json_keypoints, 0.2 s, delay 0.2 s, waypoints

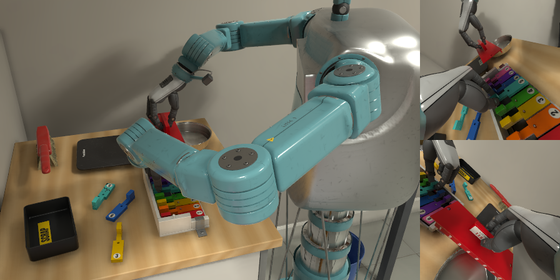R 484 -38 105, 0 0 -100, 91 41 0, 8, tips 16 34 125, 24 57 125, 7 57 126. L 457 176 53, -11 -9 -99, -39 92 -4, 0, tips 16 -35 124, 16 -57 126, 7 -44 66. Base. Camera 233 975 641, 10 -86 -49, -99 -12 0
{"right": {"points": [484.0, -38.0, 225.2, 471.2, -44.1, 105.2, 496.9, -32.5, 105.2], "thumb": [15.6, 33.9, 124.7], "index": [23.9, 57.4, 125.1], "middle": [6.6, 56.8, 125.5]}, "left": {"points": [470.7, 186.3, 171.8, 453.4, 185.4, 52.7, 461.3, 166.7, 53.4], "thumb": [16.0, -35.2, 124.0], "index": [16.2, -57.4, 125.5], "middle": [6.7, -43.6, 66.2]}, "base": [0.0, 0.0, 0.000]}

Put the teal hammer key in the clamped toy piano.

{"right": {"points": [484.0, -38.0, 225.6, 474.7, -41.9, 105.6, 493.0, -33.8, 105.6], "thumb": [15.9, 41.0, 122.7], "index": [23.8, 54.8, 124.2], "middle": [6.3, 53.1, 124.0]}, "left": {"points": [471.0, 186.5, 162.7, 453.3, 185.2, 43.6, 461.3, 166.8, 44.3], "thumb": [16.3, -40.5, 123.0], "index": [16.9, -52.6, 124.1], "middle": [6.6, -43.6, 66.0]}, "base": [-0.5, 0.0, 0.000]}
